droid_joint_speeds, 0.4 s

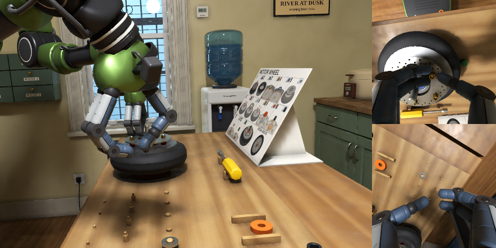R joints 33 -3 107 36 -86 119, 444 -382 169, 0 0 -100, -85 -52 0, 16, tips 0 -17 130, 12 16 131, -12 16 131. L joints -39 6 88 -38 -110 -71, 421 26 108, 0 0 -100, 21 98 0, 10, tips 0 14 130, 12 -12 131, -12 -13 131. Torso joints 837. Base. Camera 486 -800 284, 7 98 -18, 100 -8 -4

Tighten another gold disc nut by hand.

[0.00, 0.00, 0.00, 0.00, 0.00, 0.00, 0.87, 0.000, 0.000, 0.000, 0.000, 0.000, 0.000, 0.000, 0.000, 0.000, 0.00, 0.00, -0.01, 0.00, 0.01, 0.00, 1.00, 0.000, -0.014, 0.000, 0.000, 0.014, 0.000, 0.000, 0.015, 0.000, 0.000, 0.000, 0.000, 0.000]
